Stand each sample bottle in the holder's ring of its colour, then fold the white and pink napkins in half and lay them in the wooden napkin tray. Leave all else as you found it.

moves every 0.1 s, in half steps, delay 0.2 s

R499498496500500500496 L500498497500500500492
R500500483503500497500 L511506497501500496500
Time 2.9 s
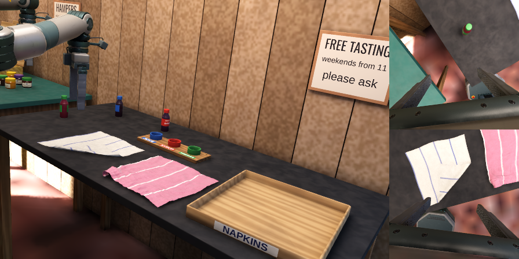C516 R408578551500600500546500411128e379528473 L318566663500600500546500411128e234511671

R503502460504500493489 L531522495504502490485
R507506427509500486500 L558544491510504482500
R510508395512500480492 L584564488513506473485
R512510371513500476500 L605578487516508468500
R512512360514500475492 L613586487517508463487
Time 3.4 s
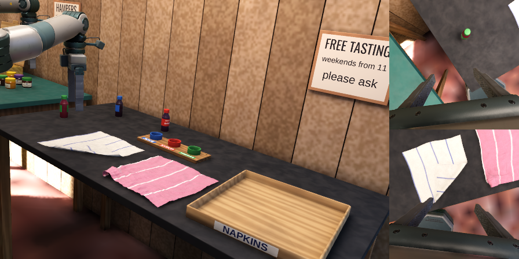C516 R409579542506600503547500411108e379530460 L326572662507600504545500411091e236514671

R512512357516500473500 L618588489519510462500
R510512356515500472491 L616588487519510462494
R512510354515500472500 L601576489516508465500e538542493
R510510353515500472492 L581560488512506472500e533534493
R510510353515500472500 L554540492509504480500e526526495
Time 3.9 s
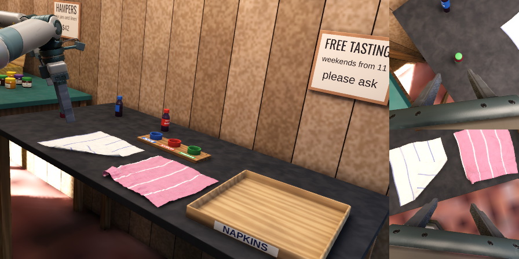C516 R412582515525596513546500411091e373534425 L348589660531594514540500408072e244523671

R510508353515500472492
R509508357515500472500
R509508363516500473497
R509506380513500476500
R506504402510500482500
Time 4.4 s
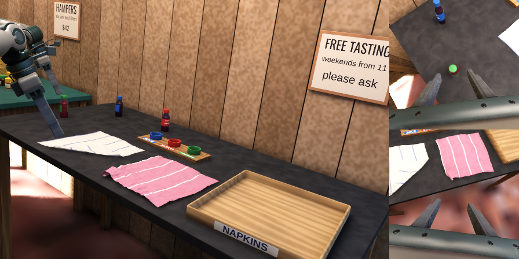C516 R414584486543587523546500411072e354535392 L355595659539591516538500408072e246526670

R504502435507500487500
R502500465
hold
hold
hold
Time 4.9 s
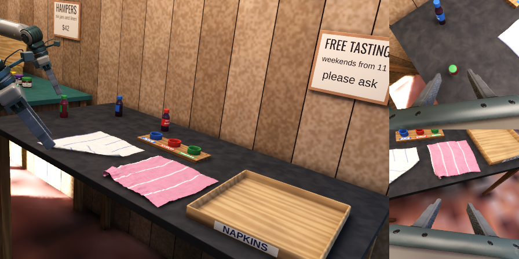C516 R415585473551582527546501411072e342533379 L355595659539591516538500408072e246526670

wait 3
R494496500 L497496500
L496496501
hold
R497496500
hold
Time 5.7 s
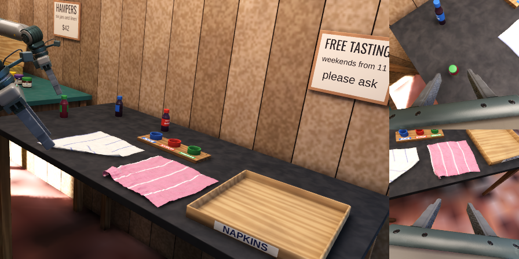C516 R415585473551582527546500411072e341533379 L355595659539591516538500408072e246526670

hold
L506514503500500500497
L511532506500500500492
L521558510
L528574515500500500494
L529578516
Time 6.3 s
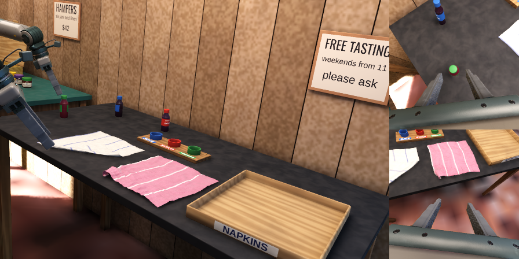C516 R415585473551582527546500411072e341533379 L356597659539591516538500408064e248528670

L528574515499502499496
L524560513
L518548510
L511530506501500499500
hold
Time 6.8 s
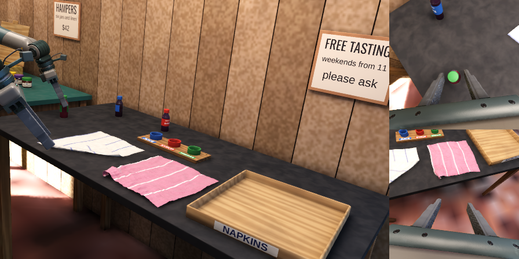C516 R415585473551582527546500411072e341533379 L362611662539591515537499407054e253535668

hold
hold
hold
L497498500500500500477
hold
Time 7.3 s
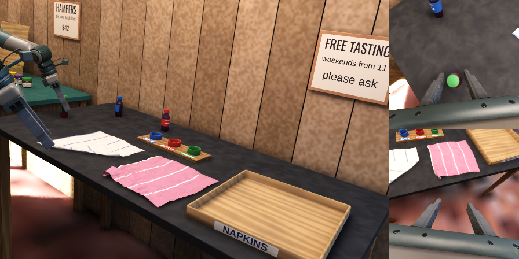C516 R415585473551582527546500411072e341533379 L363615663539591516537500407054e254536667

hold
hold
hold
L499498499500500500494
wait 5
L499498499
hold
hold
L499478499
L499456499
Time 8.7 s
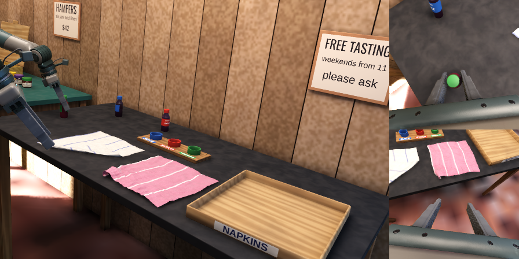C516 R415585473551582527546500411072e341533379 L363615663539591516537500407037e254536667

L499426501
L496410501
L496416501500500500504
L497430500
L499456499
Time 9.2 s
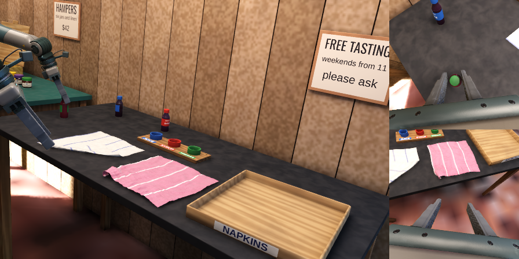C516 R415585473551582527546501411072e341533379 L363602663539591516538500407032e253531668

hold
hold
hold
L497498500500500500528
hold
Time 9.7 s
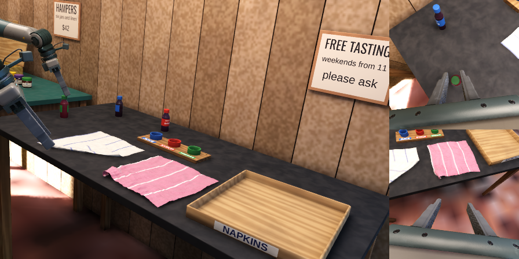C516 R415585473551582527546500411072e341533379 L363597663539591516537500407032e253528668

hold
hold
hold
L497512500
L499534499
L499560499
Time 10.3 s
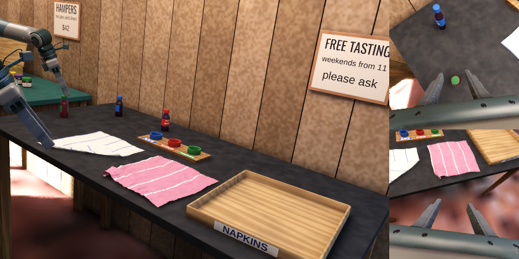C516 R415585473551582527546500411072e341533379 L363597663539591516537500407060e253528668

L499580499500500500495
L499582499
L499574499
L497550500
L497528500
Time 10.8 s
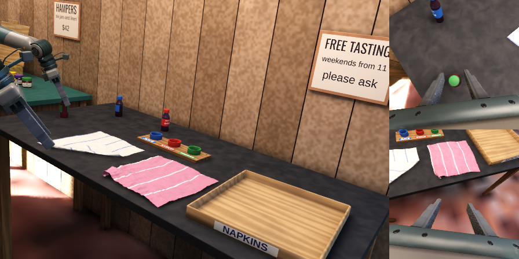C516 R415585473551582527546500411072e341533379 L363611662539591516537500407055e254535667

hold
hold
hold
hold
L499498499500500500474
hold
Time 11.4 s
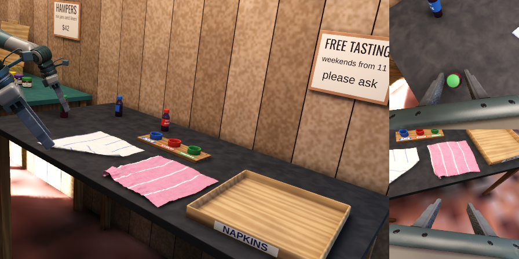C516 R415585473551582527546500411072e341533379 L363615662539591516537500407055e255537667

hold
L497498500
hold
L497498500500500500491
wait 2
L497478500
L497456500
L497426500
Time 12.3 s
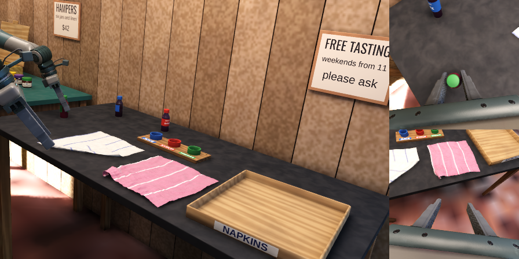C516 R415585473551582527546500411072e341533379 L363615662539591516537500407036e255537667

L497410500
L497412500
L497430500
L497454500
hold
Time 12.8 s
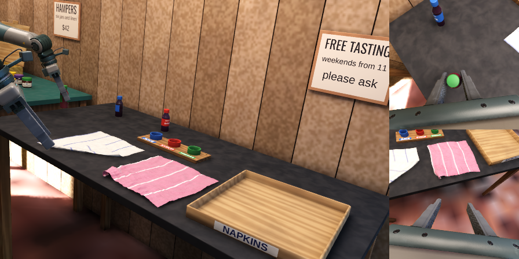C516 R415585473551582527546500411072e341533379 L363600662539591516537500407036e254530668

hold
hold
hold
hold
B501499501
B504494503
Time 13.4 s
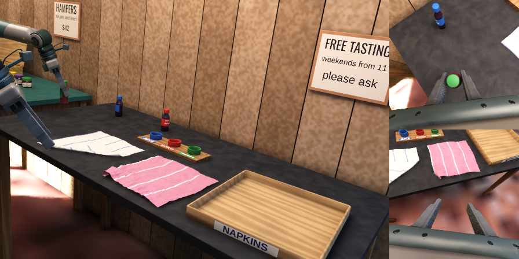C516 R415585473551582527546500411072e341533379 L363598662539591516537500407036e253529668

B509488507
B514481510
B519475514
B523470517
B527465520
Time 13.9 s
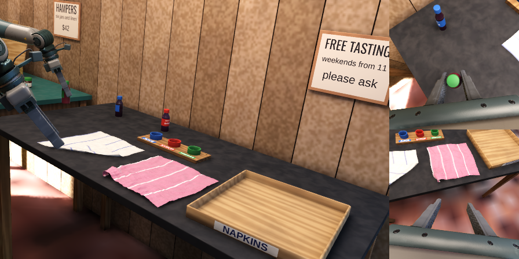C516 R424584475550582528549500413072e354533379 L367598662538591517540500408036e257529664

B531460522
B534456525
B537453527
B539450529
B541447531
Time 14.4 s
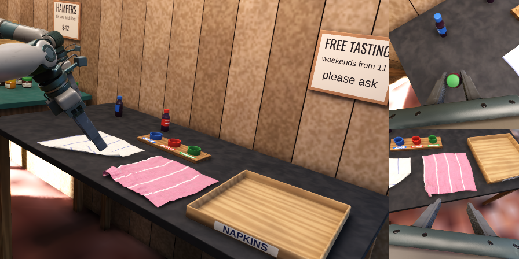C516 R452584481547582533556500417072e390533379 L379598663537591520548500412036e269529655

B543445532
L499496499 B544444532
B544444531
B543445531
B542446531
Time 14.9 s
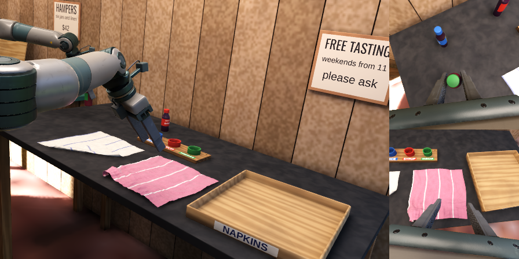C516 R489585493543582538566501425072e440533385 L394598665534591525558500419036e286529644

B541448531
B539450529
B536454527
B533457524
B530461522
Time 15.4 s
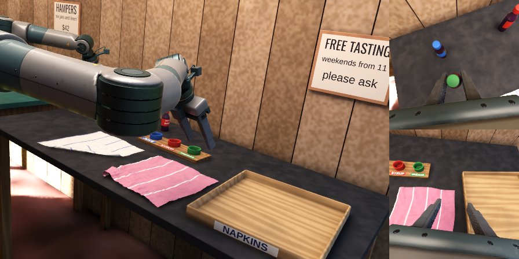C516 R522585509538582543574501433072e484533395 L408598669531591528567500426036e303529636

B526466520
B522472517
B518477513
B513483509
B508489506
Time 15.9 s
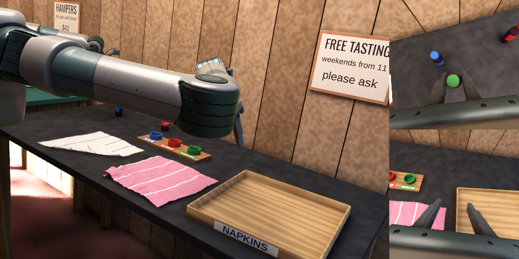C516 R541585520535582545578501438072e512533405 L416598672529591530572500431036e313529632

hold
hold
hold
hold
hold
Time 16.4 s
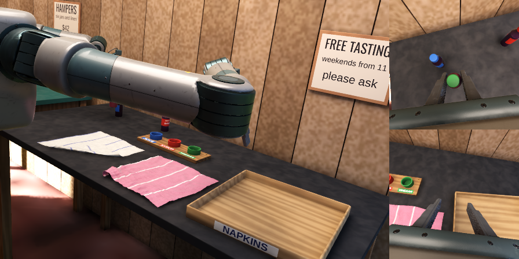C516 R543584522535582546579500439072e516533406 L417597673529591531573500431036e315529632

hold
hold
hold
hold
L514496483500502500500
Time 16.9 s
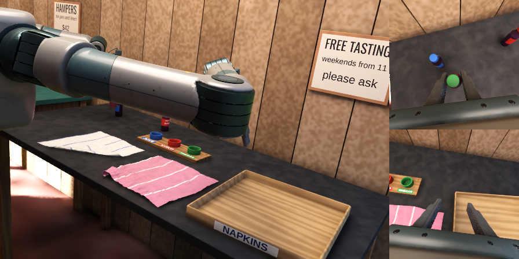C516 R544585522535582546579501439072e516533406 L418598673528591531573500431036e316529632

L536496465500504500500
L563494441500508500500
L583494425500510500500
L597492411500512500500
L602492404500514500500
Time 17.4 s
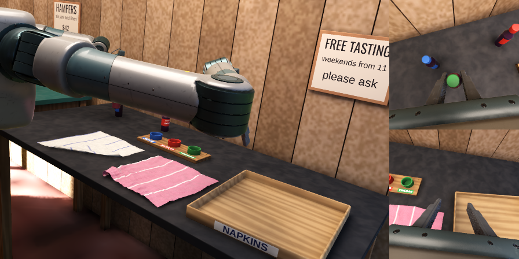C516 R544585522535582546579500439072e516533406 L426597665529591530571500429036e322529632

L603492402500514500500
L605492401500514497500
L606492402500514497500
L606492400499512499500
L606492400500512500500
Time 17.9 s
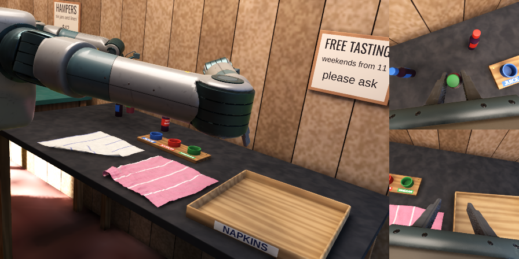C516 R544585522535582546579500439072e516533406 L446596646532591527564500423036e339529631

L606492400500514500500e612494475
L606490402501514499500e609492469
L606490402500514497500
L605492401500514497500
L605492401499514499500
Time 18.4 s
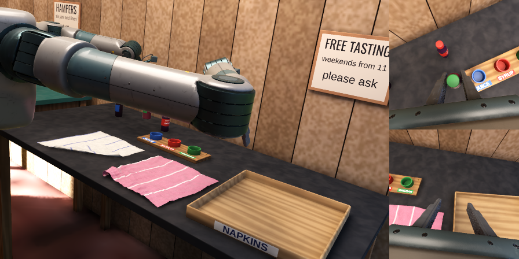C516 R544585522535582546579500439072e516533406 L468595627534591524557500418036e360528626

L605492401500512500500
L605490401500512500500
L605490401501512499500
L605490401500514497500
L605492401500514497500
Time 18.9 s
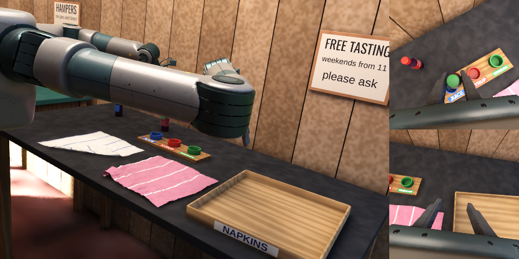C516 R544585522535582546579500439072e516533406 L489594607536591521549500413036e382528615

L603494402500514497500
L600500405501514499500
L594506411501514499500
L576512426
L556514446499508499500
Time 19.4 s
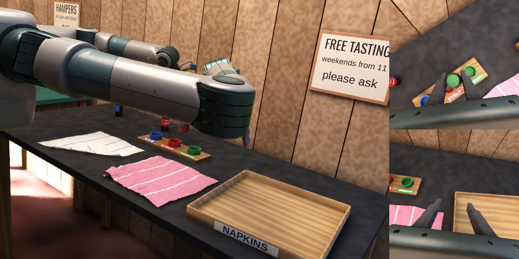C516 R544585522535582546579500439072e516533406 L509594588538591517541500409036e401528600

L532510466
hold
hold
L499498499501500499500
hold
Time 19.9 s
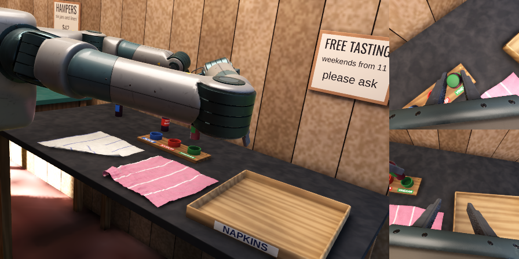C516 R544585522535582546579500439072e516533406 L517597581539591515538499407036e407530592

hold
L497518497
L497540497
L497558497501498501500
L499562499
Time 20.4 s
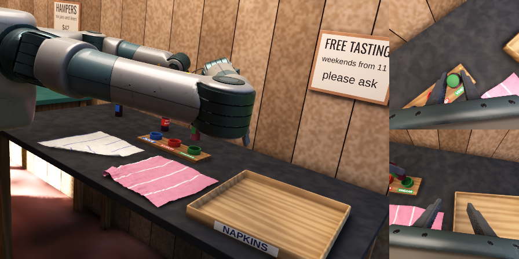C516 R544585522535582546579501439072e516533406 L517599581540590516538500407036e408532592

L499554499
L497546500500500500500
L496530499
hold
hold
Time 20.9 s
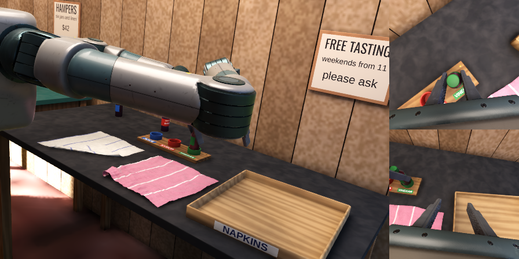C516 R544585522535582546579501439072e516533406 L517611581539591517538501408036e408538590

hold
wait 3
L494496500
hold
hold
hold
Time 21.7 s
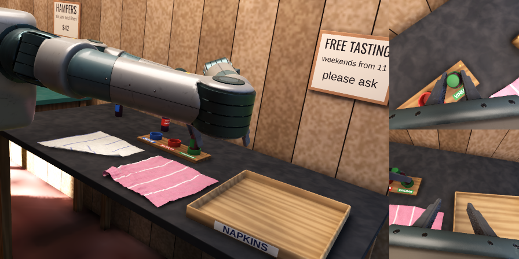C516 R544585522535582546579501439072e516533406 L517611581539591517538500408036e408539590

L496498501500500500524
hold
hold
hold
L496484499
L496460499500496500500
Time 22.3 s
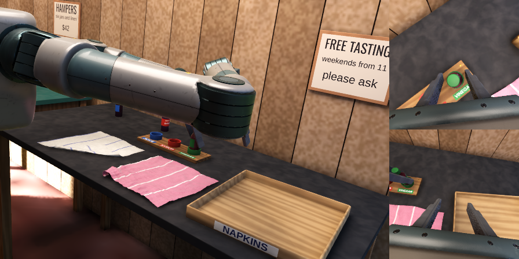C516 R544585522535582546579501439072e516533406 L517611581539591516538500408060e408539590

L494426503500494500500
L489394508500490500500
L471382525500486500503
L450390549500484500500
L424418574500484500500
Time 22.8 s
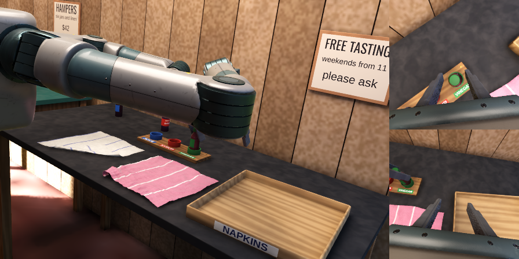C516 R544585522535582546579501439072e516533406 L516600582538591518541500409060e407530592

L407452594500484500500
L397480603500486500500e410494582
L393496608499486501500
L391504609499486501503
L390506607499486501500
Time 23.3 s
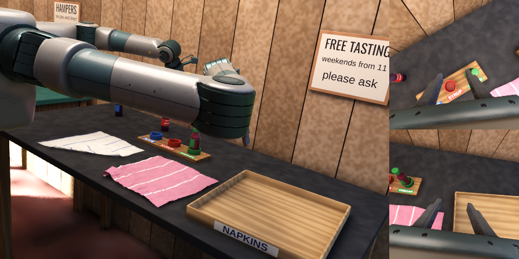C516 R544585522535582546579501439072e516533406 L501588598537590522551501414063e392524607

L390508607500488500500
L390508607500488500500
L390508610500488500500
L390508610500486500500
L390508610500486500500
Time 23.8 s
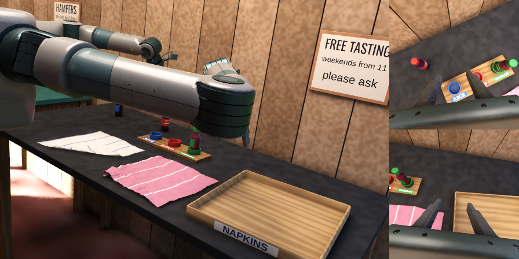C516 R544585522535582546579501439072e516533406 L481589620534591525558500419066e371525621

L390508607500486500500
L390508607500486500503
L388508609500486500500
L390508610500486500500
L390508610500486500500
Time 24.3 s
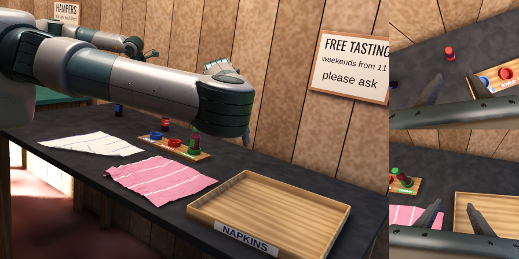C516 R544585522535582546579501439072e516533406 L460591642532590528566500425069e351526629

L391508609500488500500
L390506607500488500500
L388506609500486500500
L388506609500486500500
L393508608500486500503
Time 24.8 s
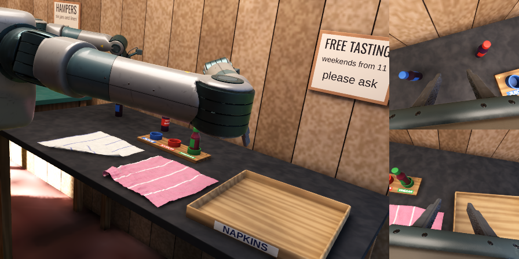C516 R544585522535582546579501439072e516533406 L439593664530591530572500430069e333528632

L395508605501488501500
L405508592501488501500
L421504574
L444502552500494500500
L469500528500496500500
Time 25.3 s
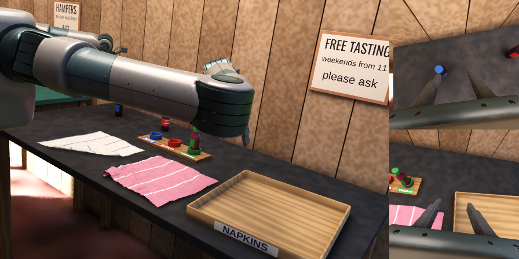C516 R544585522535582546579501439072e516533406 L419595684527591533578500437072e321530632

hold
hold
hold
L497498500
hold
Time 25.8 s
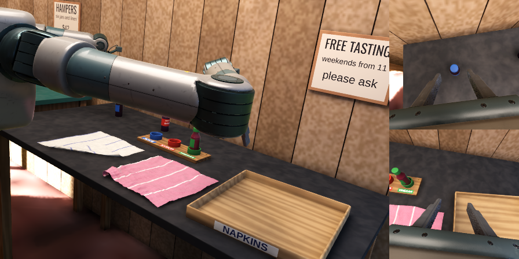C516 R544585522535582546579500439072e516533406 L414595689526591533579500439072e319530632

L500506503500500500497
L507520507
L513542513500500500494
L520562520
L521574524501500499495
L522572526
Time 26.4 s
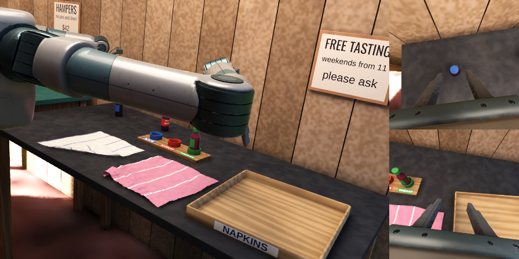C516 R544585522535582546579500439072e516533406 L416601691526591533579500439063e322533632

L517564523501500499496
L514552517
L508538511
L504520507
hold
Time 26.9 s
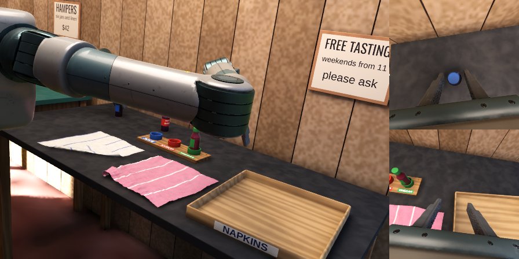C516 R544585522535582546579500439072e516533406 L420613696526591533579500439054e329539631

hold
hold
L499498499501500501475
hold
L499498499
